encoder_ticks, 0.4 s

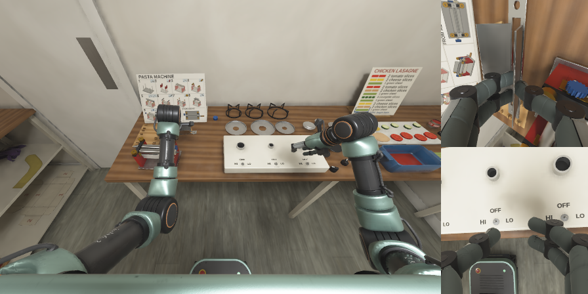R joints 18 34 117 41 -105 110, 528 -331 191, 40 10 -91, 0 -99 -11, 31, tips 0 -25 145, 12 23 146, -12 23 146. L joints 33 -10 88 -20 -88 3, 681 215 157, 54 17 -83, -84 -3 -55, 0, tips 0 7 144, 12 -5 146, -12 -5 146. Torso joints 772. Base. Head 0 49. Camera 132 -3 671, 65 0 -76, 0 -100 0
2257,2439,3384,2520,851,3299,31,0,-25,145,12,23,146,-12,23,146,2423,1937,3053,1824,1043,2078,0,0,7,144,12,-5,146,-12,-5,146,772,0,0,2048,2049,2606

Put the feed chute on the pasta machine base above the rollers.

2257,2440,3382,2521,853,3298,31,0,-25,145,12,23,146,-12,23,146,2356,2062,3245,1967,928,2019,0,0,-19,126,12,19,133,-12,17,133,772,0,0,2048,2050,2605
